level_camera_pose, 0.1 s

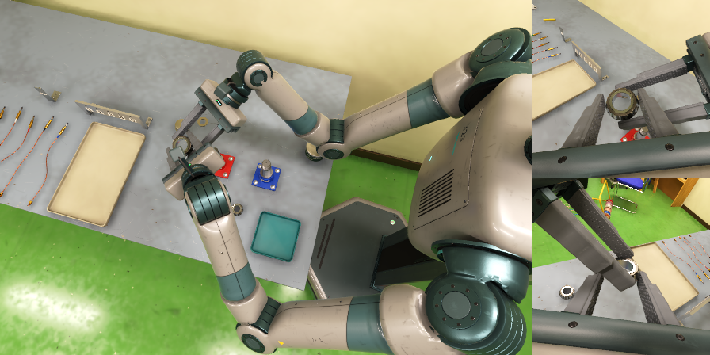R -208 751 363, -69 55 -47, -63 -15 76, 55. L -213 731 354, -40 56 72, 77 -22 60, 55. Camera 1000, 0 94 34, 100 0 0
R448688341431555453437485576055 L447683339460556572577478560055

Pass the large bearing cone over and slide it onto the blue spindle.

R448688341430555454437484576045 L447683339460556572577478560071
